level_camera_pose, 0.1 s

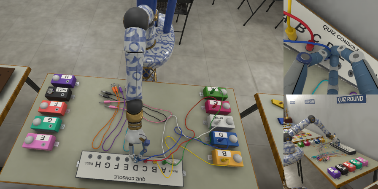R -1 749 88, 5 64 -76, -100 1 -6, 1, tips 0 -7 147, 10 2 147, -1 9 143. Base. Camera 844, 3 87 49, 100 -3 0
R500687272505564424400501494001t500500500i500500500m500500500 B500500500

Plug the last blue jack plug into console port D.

R499689272505566425400500494000t500501496i492499494m499496497
